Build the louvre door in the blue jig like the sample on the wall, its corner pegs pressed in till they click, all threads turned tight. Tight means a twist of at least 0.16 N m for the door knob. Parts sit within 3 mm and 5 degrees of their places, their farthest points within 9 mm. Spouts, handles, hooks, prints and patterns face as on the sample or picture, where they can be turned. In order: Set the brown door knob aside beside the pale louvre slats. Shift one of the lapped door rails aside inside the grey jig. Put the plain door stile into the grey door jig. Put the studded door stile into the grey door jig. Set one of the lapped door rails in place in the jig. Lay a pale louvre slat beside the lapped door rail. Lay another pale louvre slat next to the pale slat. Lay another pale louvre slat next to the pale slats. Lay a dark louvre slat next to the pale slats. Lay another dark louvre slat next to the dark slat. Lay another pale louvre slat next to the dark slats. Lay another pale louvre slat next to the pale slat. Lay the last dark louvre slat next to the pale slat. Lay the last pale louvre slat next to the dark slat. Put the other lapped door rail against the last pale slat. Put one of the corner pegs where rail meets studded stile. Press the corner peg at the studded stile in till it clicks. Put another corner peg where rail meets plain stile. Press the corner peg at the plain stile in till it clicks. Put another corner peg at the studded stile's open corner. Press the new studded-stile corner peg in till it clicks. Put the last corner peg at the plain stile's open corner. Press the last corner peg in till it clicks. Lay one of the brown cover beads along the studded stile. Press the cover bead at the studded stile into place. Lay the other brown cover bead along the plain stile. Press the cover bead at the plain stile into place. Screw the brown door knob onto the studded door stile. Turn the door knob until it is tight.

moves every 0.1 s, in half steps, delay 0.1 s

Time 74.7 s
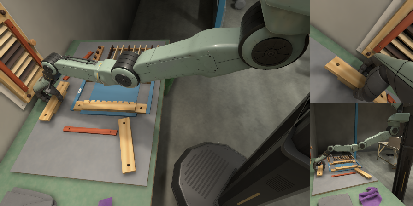C554 R354674392498600501401498515048t519521649i531588650m508588650r487548580e467608366

R500496500t502527494i499488497m499489496
R500476500r500500496
R503452500t502526494i499486497m499487496r500500497
R512432505r500500497
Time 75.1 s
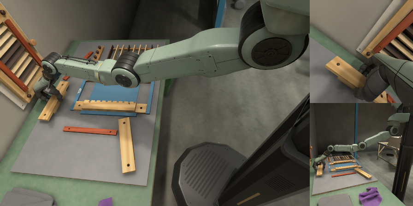C554 R354671392498600501401498515044t519524648i531587650m508587650r487548575e468609365

R524426508r500501497
R539438516499498499500r500501497
R560466524
R571482531497498500500r500501497
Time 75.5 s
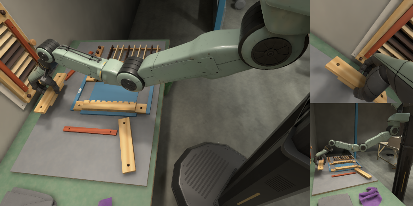C554 R361657394498600500401498514044t519523648i531587650m508587650r487549571e474618367

R585492534497496500500
R598500541497496500500
R597518539496496498500r500501498
R587536534
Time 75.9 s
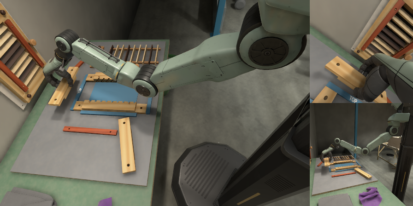C554 R380656402496600499401497512044t519523648i531587650m508587650r487550569e487632370

R557546524
R523548511
R504532502
R501514499
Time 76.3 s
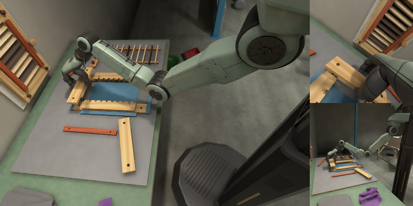C554 R390666406497600498401498511044t519523648i531587650m508587650r487551567e494638370

hold
R501498501
hold
hold
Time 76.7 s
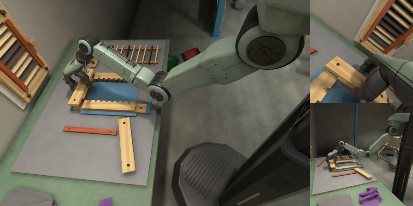C554 R390666406498600498401498511044t519523648i531587650m508587650r487551567e494638370

R499510499
R499518499499500499500
R500520500
R500514503
